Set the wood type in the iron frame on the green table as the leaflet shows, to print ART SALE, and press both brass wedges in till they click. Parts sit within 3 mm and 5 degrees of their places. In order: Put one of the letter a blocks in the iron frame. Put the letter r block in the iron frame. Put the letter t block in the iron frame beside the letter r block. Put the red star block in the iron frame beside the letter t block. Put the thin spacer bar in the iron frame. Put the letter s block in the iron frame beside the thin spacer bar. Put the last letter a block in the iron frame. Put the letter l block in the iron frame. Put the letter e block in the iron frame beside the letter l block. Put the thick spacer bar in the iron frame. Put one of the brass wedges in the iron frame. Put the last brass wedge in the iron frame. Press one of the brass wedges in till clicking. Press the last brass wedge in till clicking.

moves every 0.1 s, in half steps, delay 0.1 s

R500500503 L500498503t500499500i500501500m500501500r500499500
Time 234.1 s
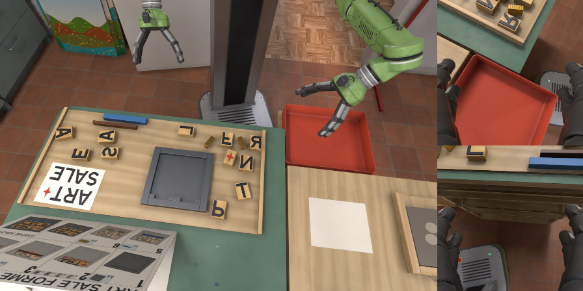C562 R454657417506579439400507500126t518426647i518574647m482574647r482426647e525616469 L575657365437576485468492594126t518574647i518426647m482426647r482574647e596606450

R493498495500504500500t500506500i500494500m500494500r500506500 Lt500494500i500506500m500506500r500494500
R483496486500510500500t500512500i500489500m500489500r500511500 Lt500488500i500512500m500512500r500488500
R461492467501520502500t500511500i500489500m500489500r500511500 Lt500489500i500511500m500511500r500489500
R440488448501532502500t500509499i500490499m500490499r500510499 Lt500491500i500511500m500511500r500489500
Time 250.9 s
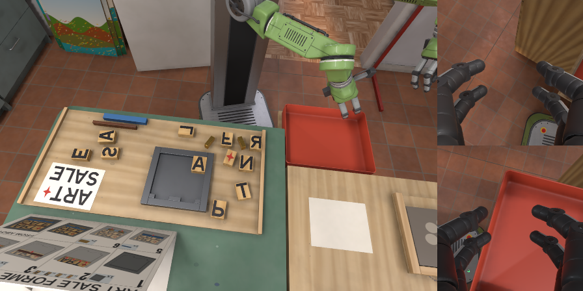C562 R609669383551585510518501402052t518466646i518534647m482534647r482466647e522612431 L680659398520586454408500461061t518538646i518462647m482462647r482538647e603608471

hold
L498498501500498500500
B501496496
B505486483
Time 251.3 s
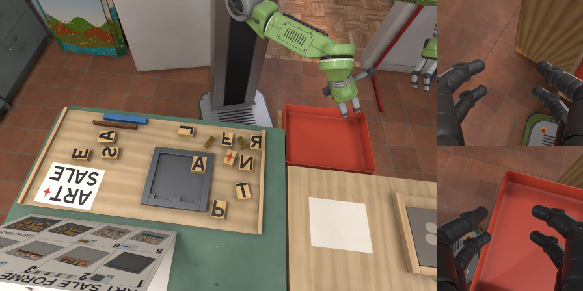C562 R609669383551585510519500402052t518466646i518534647m482534647r482466647e522612432 L680659398520586454408500460061t518538646i518462647m482462647r482538647e604608470

B511471464
B515457448
B518447438
B519444434
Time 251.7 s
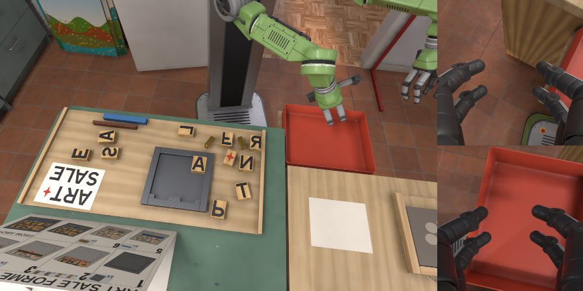C562 R591668372551586505510500400052t518466646i518534647m482534647r482466647e507613428 L663659381515586452405499468061t518538646i518462647m482462647r482538647e591608459

B518447437
L505500509 B514457448
B510470464
B505487482
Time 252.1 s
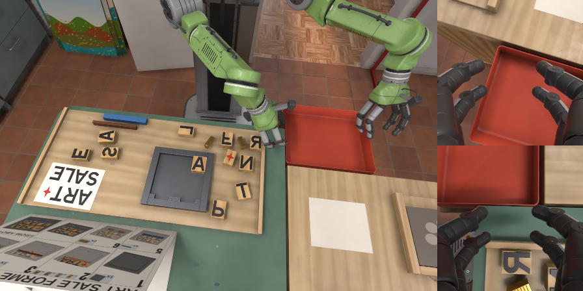C562 R546669352553585496492501400052t518466646i518534647m482534647r482466647e477613424 L618658348508587451401501485061t518538646i518462647m482462647r482538647e565608440

hold
hold
hold
hold
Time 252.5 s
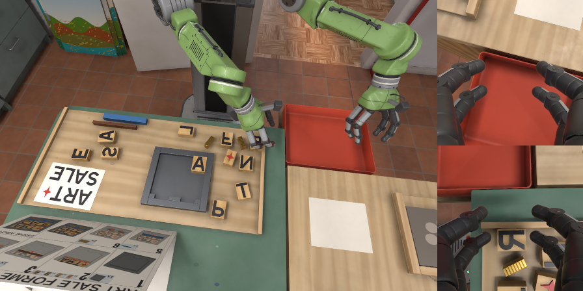C562 R541668352552585494489500401052t518466646i518534647m482534647r482466647e472612424 L613659346506586450401500488061t518538646i518462647m482462647r482538647e561608437

hold
hold
hold
hold
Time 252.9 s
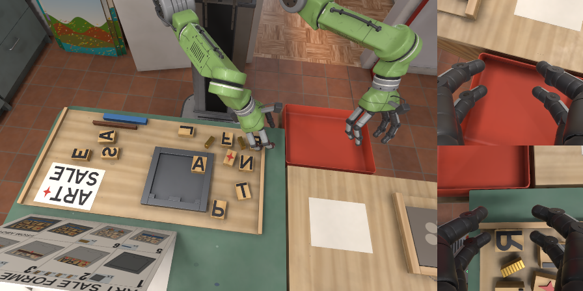C562 R540669351552585494489500401052t518466646i518534647m482534647r482466647e472613423 L612659345506587450401500488061t518538646i518462647m482462647r482538647e561608437

hold
hold
R491524505t500495500i500504500m500504500r500496500
R484546509
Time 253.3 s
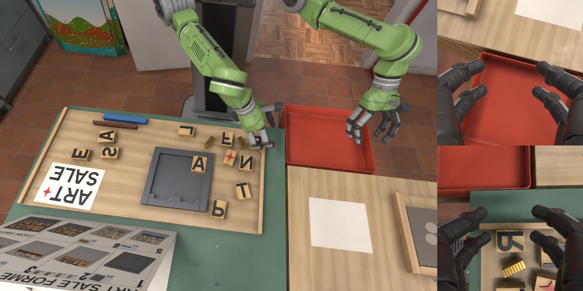C562 R541669352552585494489500401052t518466646i518534647m482534647r482466647e472612423 L613659345506586450401500488061t518538646i518462647m482462647r482538647e561608437

R484550509r500496500
R493534504t500499500i500502500m500502500
R498524504
R501514502
